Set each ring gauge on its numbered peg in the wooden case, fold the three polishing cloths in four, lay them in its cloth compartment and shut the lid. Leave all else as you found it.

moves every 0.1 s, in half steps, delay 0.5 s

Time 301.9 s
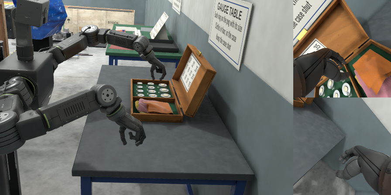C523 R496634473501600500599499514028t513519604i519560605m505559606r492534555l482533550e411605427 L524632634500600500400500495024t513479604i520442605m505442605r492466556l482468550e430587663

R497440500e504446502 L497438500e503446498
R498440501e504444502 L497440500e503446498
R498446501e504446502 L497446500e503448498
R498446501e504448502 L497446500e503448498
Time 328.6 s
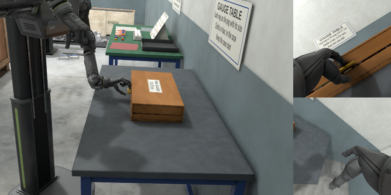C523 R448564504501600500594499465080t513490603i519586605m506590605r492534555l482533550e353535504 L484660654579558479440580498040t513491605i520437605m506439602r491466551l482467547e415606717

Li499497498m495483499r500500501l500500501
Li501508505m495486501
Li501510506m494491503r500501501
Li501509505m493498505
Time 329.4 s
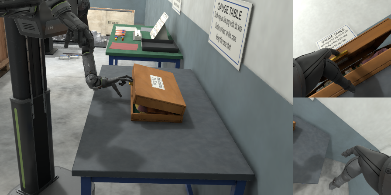C523 R447564504501600500594499465080t513490603i519586605m506590605r492534555l482533550e353535504 L481658654581554479444583497081t512511603i520400599m507395597r491465555l482467550e415606717

L515504503i500499499
L511502504i500497499
L507502505i500496499m495483497
L501502504m496481496
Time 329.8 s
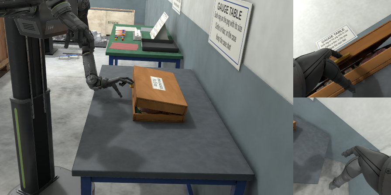C523 R447564504501600500594499465080t513490603i519586605m506590605r492534555l482533550e353535504 L482659654581555479444583497081t512511603i520412605m506407605r491466555l482467550e415606716

L495502504m497479495
L490500503m497479494
L483498501m497481494e480498501
L480498501m498485495e474500500
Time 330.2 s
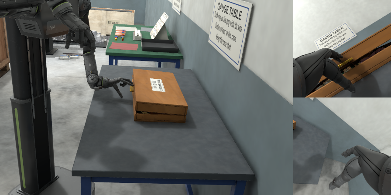C523 R448564504501600500594499465080t513490603i519587605m506590605r492534555l482533550e353535504 L483659654579557479441581498081t513511603i520413605m504420608r491466555l482467550e415606717

L480496501m502496498e472500500
L473494501m505510502
L464490500m505512503
L459484499m503509502
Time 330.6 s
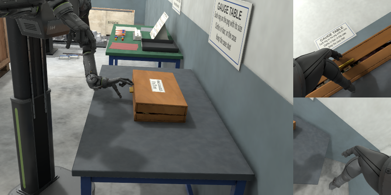C523 R448564504501600500594499465080t513490603i519587605m506590605r492534555l482533550e353535504 L481660654579558479441580497081t513511603i520411604m501404605r491466555l482467550e414605717

L460476501m501504501e466488512
L466468502501500504500e457482514
L476460501499500508500e459478519
L481456502500498510500
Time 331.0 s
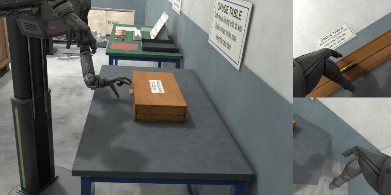C523 R448564504500600500594500465080t513490603i520587605m506590605r492534555l482533550e353535504 L477659654579558479440580497081t513511603i520411604m504404603r491466555l482467550e410605718

L484452502500498510500
L486452501500498510500
L486452501500500510500
L486452501500500510500
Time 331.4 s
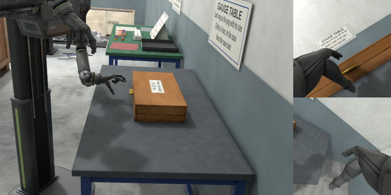C523 R448564504500600500594499465080t513490603i520587605m506590605r492534555l482533550e353535504 L471655654578560479439579498081t513511603i520411604m505410605r491466555l482467550e404603720

L486452501502498509500
L486452501501498507500
L486452501501498507500
L486452501499498508500
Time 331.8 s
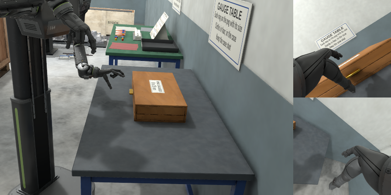C523 R448564504500600500594499465080t513490603i520587605m506590605r492534555l482533550e353535504 L468646654573565480433575497081t513511603i520411604m505410605r491466555l482467550e400599724

L486454501500500510500
L488464501501500507500
L492474503
L497486502
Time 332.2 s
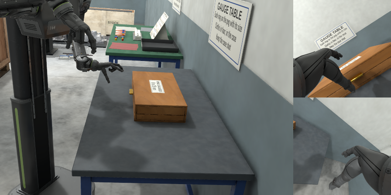C523 R448564504500600500594499465080t513490603i520588605m506590605r492534555l482533550e353535504 L465638654570569481429570497081t513511603i520411604m505410605r491466555l482467550e397595727

hold
hold
hold
hold
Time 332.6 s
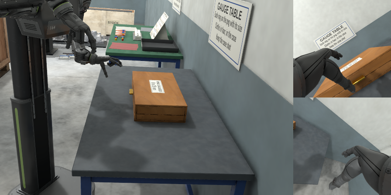C523 R448564504500600500594499465080t513490603i520588605m506590605r492534555l482533550e353535504 L463631654566573482425566497081t513511603i520411604m505410605r491466555l482467550e395591730

hold
L501502502
L502502503
hold
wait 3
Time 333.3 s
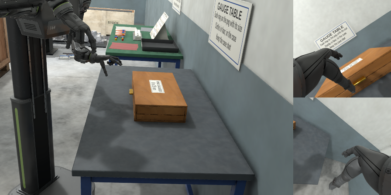C523 R448564504500600500594499465080t513490603i520588605m506590605r492534555l482533550e353535504 L463630654566573482425566497081t513511603i520411604m505410605r491466555l482467550e395591730

hold
hold
hold
hold
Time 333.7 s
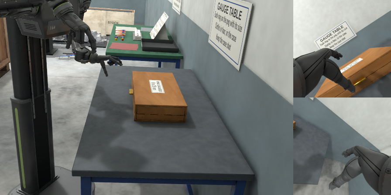C523 R448564504500600500594499465080t513490603i520588605m506590605r492534555l482533550e353535504 L463630654566573482425566497081t513511603i520411604m505410605r491466555l482467550e395591730

hold
hold
hold
hold
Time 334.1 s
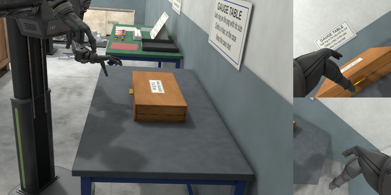C523 R448564504500600500594499465080t513490603i520588605m506590605r492534555l482533550e353535504 L463630654566573482425566497081t513511603i520411604m505410605r491466555l482467550e395591730

hold
hold
hold
hold
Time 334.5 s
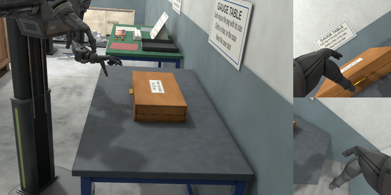C523 R448564504500600500594499465080t513490603i520588605m506590605r492534555l482533550e353535504 L463630654566573482425566497081t513511603i520411604m505410605r491466555l482467550e395591730

done
